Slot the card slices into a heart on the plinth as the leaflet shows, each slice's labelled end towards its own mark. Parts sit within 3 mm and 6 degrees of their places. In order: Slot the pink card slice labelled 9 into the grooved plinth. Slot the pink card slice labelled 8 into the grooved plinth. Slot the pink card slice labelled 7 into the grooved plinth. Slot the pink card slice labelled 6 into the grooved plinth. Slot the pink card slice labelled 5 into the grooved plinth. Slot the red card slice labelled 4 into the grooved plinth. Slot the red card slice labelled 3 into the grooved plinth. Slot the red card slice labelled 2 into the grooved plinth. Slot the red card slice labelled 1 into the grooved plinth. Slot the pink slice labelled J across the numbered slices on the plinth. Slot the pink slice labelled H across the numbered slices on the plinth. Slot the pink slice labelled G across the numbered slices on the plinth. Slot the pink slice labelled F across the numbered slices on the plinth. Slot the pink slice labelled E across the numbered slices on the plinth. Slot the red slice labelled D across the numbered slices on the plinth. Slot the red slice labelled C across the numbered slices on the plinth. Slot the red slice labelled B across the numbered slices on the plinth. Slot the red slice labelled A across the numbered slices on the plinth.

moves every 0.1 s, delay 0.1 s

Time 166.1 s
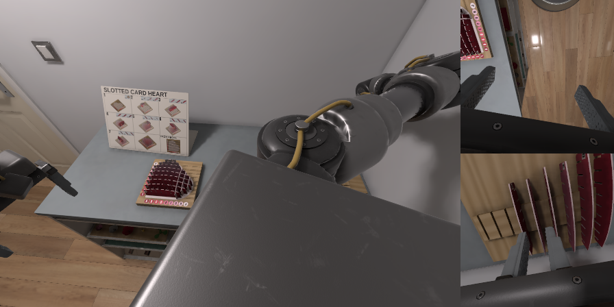C548 R622656391500600500509500600024e603551343 L413586287500600500459500409110e417489226 E434549

R501521500
R500511499
hold
R500500499
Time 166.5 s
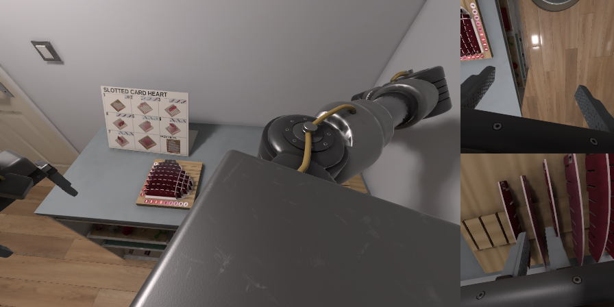C549 R623666391500600500509500600024e601558345 L413586287500600500458500409110e417489226 E434549

R500499500500500500476
hold
hold
hold
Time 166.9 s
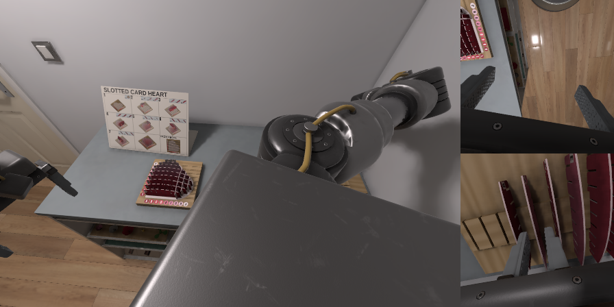C548 R623666391500600500509500600014e601558345 L413586287500600500459500409110e417489226 E434549

hold
hold
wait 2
R500498500
R500495499e502499496
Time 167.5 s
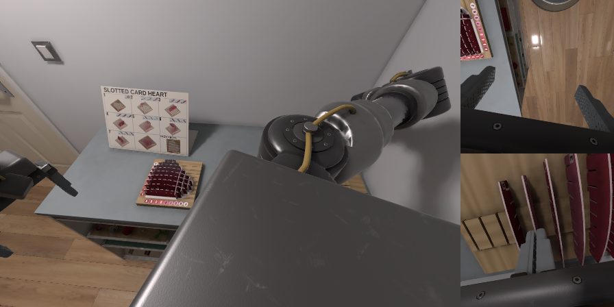C548 R623666391500600500509500600002e601558345 L413586287500600500458500409110e417489226 E434549

R500491499
R500488499
R500481500
R499473500
